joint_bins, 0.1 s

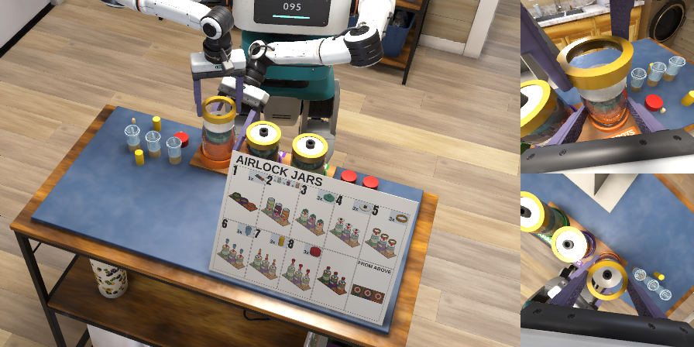R joints 119 43 -102 108 -67 91 -129, 414 -177 199, 0 1 -100, 21 -98 -1, 89. L joints 99 -9 -111 112 38 -74 109, 405 -171 79, 67 -38 -64, -50 -87 0, 89. Torso joints 378. Base. Camera 1689 -67 1318, -69 0 -73, -4 100 4

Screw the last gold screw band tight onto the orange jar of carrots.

126 129 127 130 126 126 129 152 128 128 128 128 128 128 128 152 128 128 128 128
